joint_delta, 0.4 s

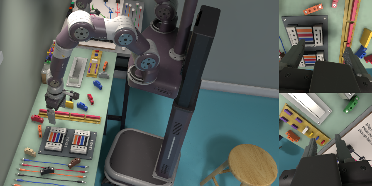R joints -3 38 32 81 0 30 -62, 480 -167 150, -1 0 -100, 90 -43 -1, 45. L joints 28 40 27 97 1 16 -28, 390 362 124, 0 0 -100, 0 -100 0, 94. Torso joints 803. Base. Camera -127 1296 1378, 12 -69 -72, -95 -28 11

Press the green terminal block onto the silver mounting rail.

R505684422311498572225500 L504503501497491496505500 B500500500
